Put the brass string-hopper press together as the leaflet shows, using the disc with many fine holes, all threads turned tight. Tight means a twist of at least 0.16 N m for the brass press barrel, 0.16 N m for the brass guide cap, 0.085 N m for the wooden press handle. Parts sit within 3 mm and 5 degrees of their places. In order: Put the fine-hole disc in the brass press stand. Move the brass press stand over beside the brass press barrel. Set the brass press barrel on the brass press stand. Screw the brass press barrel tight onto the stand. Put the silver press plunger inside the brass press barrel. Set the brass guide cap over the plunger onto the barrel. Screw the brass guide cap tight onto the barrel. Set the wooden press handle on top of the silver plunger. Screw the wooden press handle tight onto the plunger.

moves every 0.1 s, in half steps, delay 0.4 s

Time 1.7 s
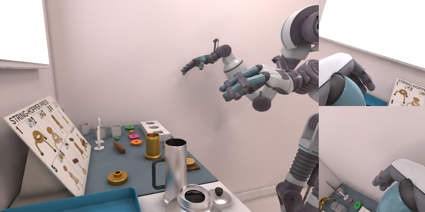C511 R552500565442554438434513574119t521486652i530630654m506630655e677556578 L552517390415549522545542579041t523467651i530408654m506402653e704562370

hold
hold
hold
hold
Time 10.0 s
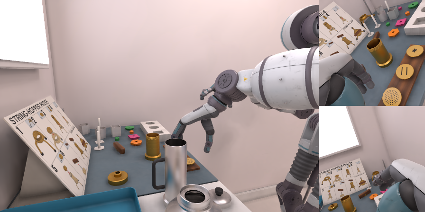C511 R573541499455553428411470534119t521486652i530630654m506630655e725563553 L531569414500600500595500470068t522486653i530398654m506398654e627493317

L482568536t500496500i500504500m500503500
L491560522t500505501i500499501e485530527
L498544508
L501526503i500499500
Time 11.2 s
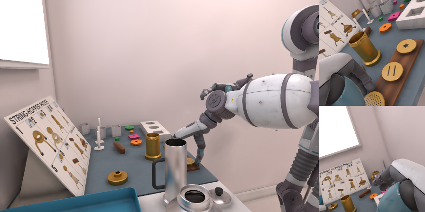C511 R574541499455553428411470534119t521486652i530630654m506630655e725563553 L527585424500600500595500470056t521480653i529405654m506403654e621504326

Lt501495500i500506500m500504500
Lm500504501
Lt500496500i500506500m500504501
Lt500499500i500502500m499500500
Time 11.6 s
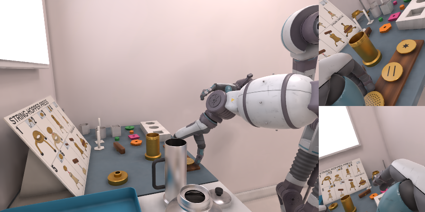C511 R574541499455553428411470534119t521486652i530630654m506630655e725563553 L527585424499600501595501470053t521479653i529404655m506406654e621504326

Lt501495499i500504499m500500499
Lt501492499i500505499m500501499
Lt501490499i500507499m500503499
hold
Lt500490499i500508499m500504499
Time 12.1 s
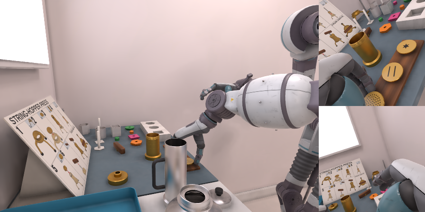C511 R573540499455553428411470534119t521486652i530630654m506630655e725563553 L527585424500600500595501470048t521477653i530407655m506408654e621504326

L503504499
hold
L501502498
L501500498
L501486498
L500464500
L499426504
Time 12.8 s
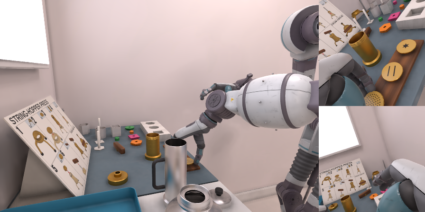C511 R573540499455553428411470534119t521486652i530630654m506630655e725563553 L527585424500600500595500470047t521476653i530408655m505409654e621504326

L498398506
L496380505e486450485
L496380505
L496404505
L499436504
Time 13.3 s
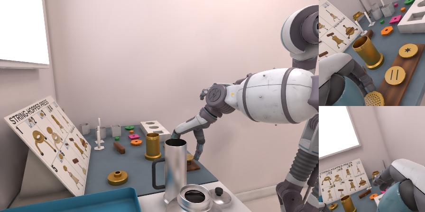C511 R573540499455553428411470534119t521486652i530630654m506630655e725563553 L527575424500600500595500470047t521476653i530408655m506409654e620500324

L500470500
hold
hold
hold
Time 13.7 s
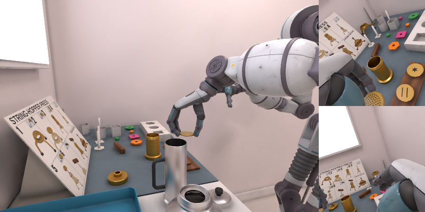C511 R573540499455553428411470534119t521486652i530630654m506630655e725563553 L526554425500600500595500470047t521476653i530408655m506409654e618492322

hold
B502500500
B510499499
B521497497
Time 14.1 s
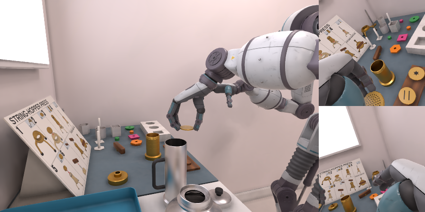C511 R573540499455553428411470534119t521486652i530630654m506630655e725563553 L526552425500600500595500470047t521476653i530408655m506409654e618492322

B533496496
B544495495
B554494494
B562492493
B567491492
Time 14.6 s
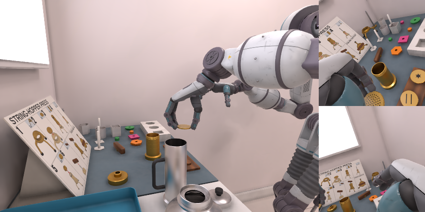C511 R568540501454553429411470535119t521486652i530630654m506630655e719563554 L520551427499600500595501469047t521476653i530408655m506409654e610492324

B570491492
B572491491
B572491491
L500500500 B570491492
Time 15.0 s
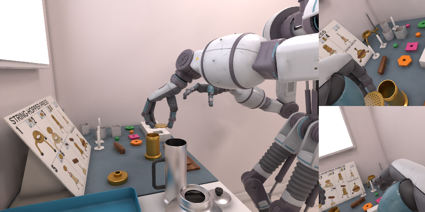C511 R544540508453553429412470536119t521486652i530630654m506630655e697563559 L495552435500600500595500468047t521476653i530408655m506409654e584492331

B565492493
B559493493
B552494493
B543495495
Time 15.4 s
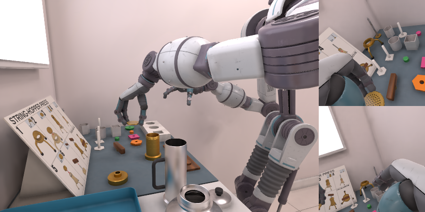C511 R517541519452553430412470538119t521486652i530630654m506630655e671563565 L466552447500600500594500465047t521476653i530408655m506409654e553492340

B532496496
Lt502490498 B520497498
hold
hold
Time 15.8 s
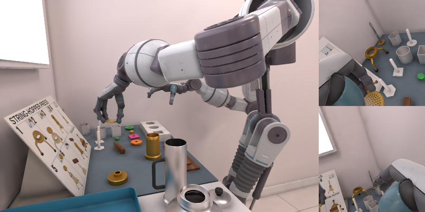C511 R496541527451553431413470540119t521486652i530630654m506630655e652563570 L444552456500600500593500464047t521476653i530408655m506409654e529492347

hold
hold
hold
hold
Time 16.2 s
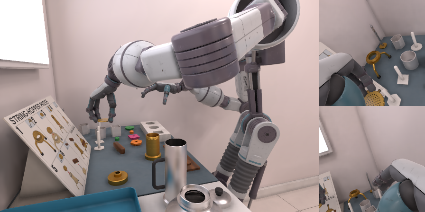C511 R491541529450553431413470540119t521486652i530630654m506630655e647563572 L439552458500600500593500463047t521476653i530408655m506409654e524492349

hold
hold
hold
hold
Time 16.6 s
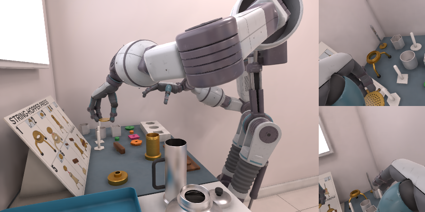C511 R492541528450553431413470540119t521486652i530630654m506630655e648563572 L439552458500600500593500463047t521476653i530408655m506409654e524492349

hold
L481498510
L458496521
L423492539500502500500
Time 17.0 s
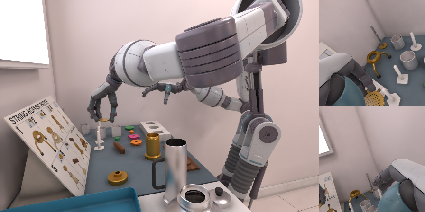C511 R492540528450553431413470540119t521486652i530630654m506630655e647563572 L439552458500600500593500463047t521476653i530408655m506409654e524492349

L397490551
L378488561500502500500e425510589
L374490562e423504594
L376502560500502502500t500490499i499507499e428504600
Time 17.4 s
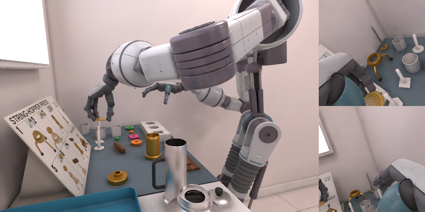C511 R492540528450553431413470540119t521486652i530630654m506630655e647563572 L432551461500600500593500463047t521476653i530408655m506409654e519494354

L381520557e437510604
L388540555500502502500e447514606
L395556550501502504500e455518606
L418556540e468518587
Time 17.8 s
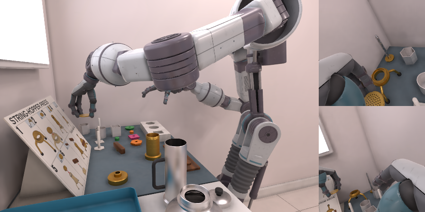C511 R492541528450553432413470540119t521486652i530630654m506630655e647564571 L407550473501600500592499462047t521476653i530408655m506409654e504495373

L444540527e479512561
L472518512
L493508502500500502500
hold
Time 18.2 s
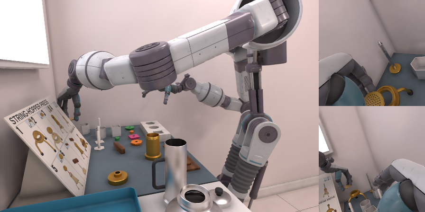C511 R492541528450553432413470540119t521486652i530630654m506630655e647563571 L386560483501600500592499460047t521476653i529408655m506409654e494498394

hold
L500502500500500502500
hold
hold
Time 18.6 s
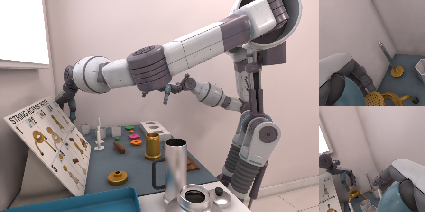C511 R492540528450553431413470540119t521486652i530630654m506630655e647563572 L383562484501600500592500460047t521476653i529408655m506409654e492498398

L504516507500502500500
L507532514
L508542516
L505534514500502500500
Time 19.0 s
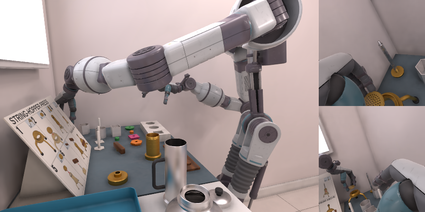C511 R492541528450553431413470540119t521486652i530630654m506630655e647563572 L383562484500600500592500460047t521476653i529408655m506409654e492499397

L502518509
hold
hold
hold
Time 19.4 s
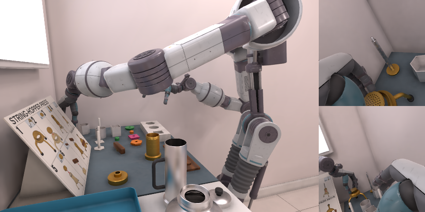C511 R492541528450553431413470540119t521486652i530630654m506630655e647563572 L384568486500600500591500459047t521476653i529408655m506409654e493501399

hold
L500500500t500495500i500503500m501502500
Lt500499500i500500501m500501500
L500498500t500501500i500499500m500499500
hold
Lt500501500i500499500m500499500
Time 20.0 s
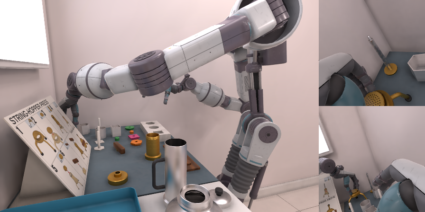C511 R492541528450553431413470540119t521486652i530630654m506630655e647563572 L384569487500600500591500459047t520476653i529408655m506409654e493502400

Li500498500m500498500
Lt500506500i500495500m500495500
Lt501508500i500493500m500491500
Lt501510500i500490500m500489500
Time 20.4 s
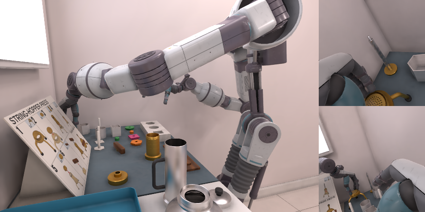C511 R492541528450553431413470540119t521486652i530630654m506630655e647563572 L384569487500600500591500459050t520478654i529406655m506408654e493502400

Lt501510500i500490500m500489500
Lt500510499i500489499m500489500
Lt500508499m500491500
Lt500505500
hold
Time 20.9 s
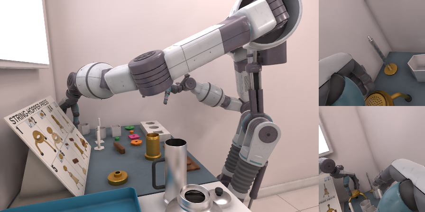C511 R492541528450553431413470540119t521486652i530630654m506630655e647563572 L384569487500600500591500459065t521485654i529399655m506400654e493502400

hold
L502504500
L502510500
L502518500
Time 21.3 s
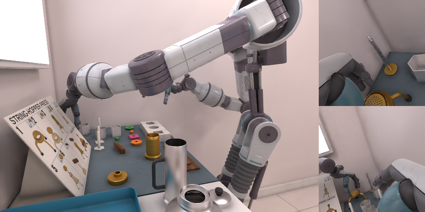C511 R492541528450553431413470540119t521486652i530630654m506630655e647563572 L384569487500600500591500459088t521496653i529388654m505388654e493502400

L500520500
L500520498
L500518498t500499500i501503500m500502500
L500514500t500496500i501506500m500505500
L500510502i500506500
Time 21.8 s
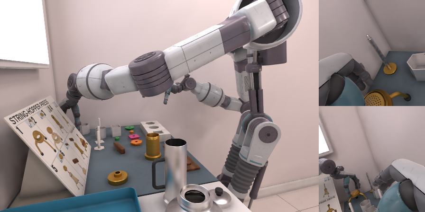C511 R492541528450553431413470540119t521486652i530630654m506630655e647563572 L385571487500600500591500459088t521496653i529388654m505388654e493503400

Lt500496500i500506500m500505500
Lt500496500i500506500m500505500
Lt500496500i500506500m500505500
Lt500496500i500501500m500505500
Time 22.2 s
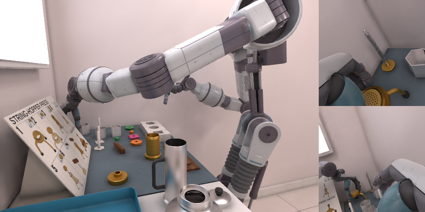C511 R492541528450553431413470540119t521486652i530630654m506630655e647563572 L385575487500600500591500459084t521495653i530391654m506389654e494504401

Lt500496500m500505500
Lt500501500m500505500
Lt500495500i500505500m500501500
Lt501484499i500512499m500504499
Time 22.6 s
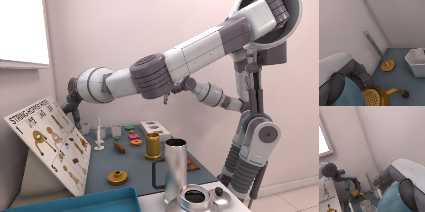C511 R492541528450553431413470540119t521486652i530630654m506630655e647563572 L384575487500600500591500459071t521489653i530397654m506397654e494505401

Lt502473497i499518498m501508498
Lt502472496i499519498m501509498
Lt502470496i499521498m501511498
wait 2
Lm500511498
L502498500
L502490500
L504478501
L506456501
L514434503500502500500e495472478
L525414506500504500500e495464468
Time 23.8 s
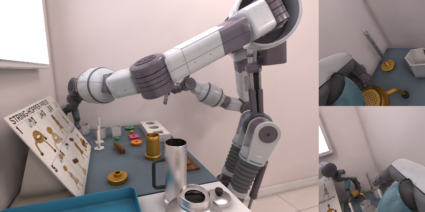C511 R492541528450553431413470540119t521486652i530630654m506630655e647563572 L385575487500600500591500459067t521487653i530399655m505399654e494505401

L537404509e496464464
L546402505500506498500e502466459
L556410499500510498500e506468452
L570428484500516498500e518474436
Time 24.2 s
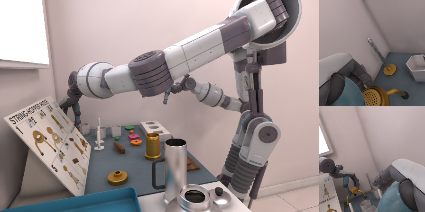C511 R492540528450553431413470540119t521486652i530630654m506630655e647563572 L387564488500600500591500458067t521487653i530400655m505400654e493500397

L585450471500522498500e529482423
L595470457500526498500e542486413
L601480449500530498500e549486409
L599488440500530498500e555484409
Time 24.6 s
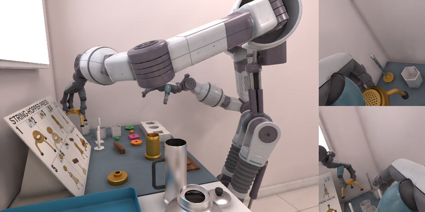C511 R492541528450553431413470540119t521486652i530630654m506630655e647563572 L398546488499600500588501452067t522487653i530400655m505400654e495494387

L596496435499532498500e559482409
L588500425499532498500e563478410
L582506417501534496500e567474411
L578512410501534496500t501470496e572472415
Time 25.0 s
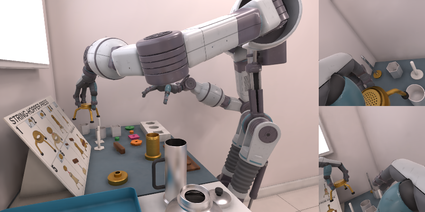C511 R492540528450553431413470540119t521486652i530630654m506630655e647563572 L417542479499600500577501436067t522487653i530400655m505400654e505492369

L572514407501532496500e573472421
L566522407500530498500e572474431
L560536408500530498500e568478440
L550546407500528498500e562480449
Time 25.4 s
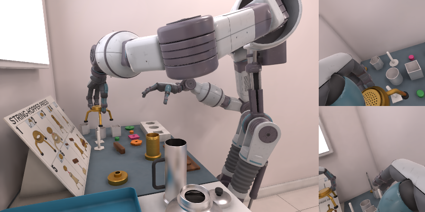C511 R492541528450553431413470540119t521486652i530630654m506630655e647563572 L434543463499600500560500420067t521487653i530400655m505400654e519487352

L541556407500526498500e556484458
L535562416500524498500
L529562425500520498500
L523562442499514498500
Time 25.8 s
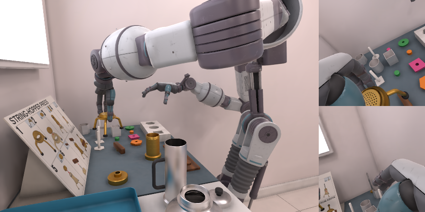C511 R492540528450553431413470540119t521486652i530630654m506630655e647563572 L447549445499600500543501410067t521487653i530400655m505400654e533482339

L517560457499510498500
L511544474498506500500
L506528483498504500500
L504510493
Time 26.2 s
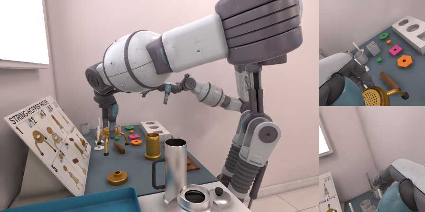C511 R492541528450553431413470540119t521486652i530630654m506630655e647563572 L453562430500600500530500405067t521487653i530400655m505400654e541481334

hold
hold
hold
hold
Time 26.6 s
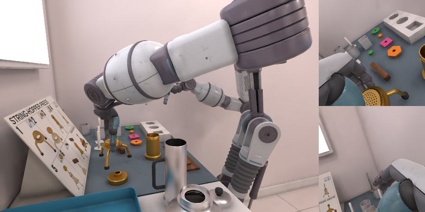C511 R492540528450553431413470540119t521486652i530630654m506630655e647563572 L454569426500600500527500404067t521487653i530400655m505400654e542483334

L500506500
L500514500
L502522500
L500520500
L500518500
L500510500
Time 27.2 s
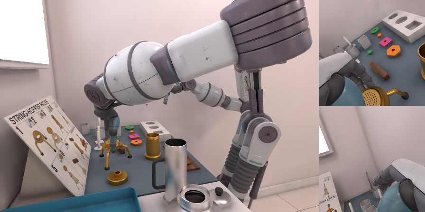C511 R492541528450553431413470540119t521486652i530630654m506630655e647563572 L454570426500600500527500404067t521487653i530400655m505400654e542484334

L502504500
hold
hold
hold
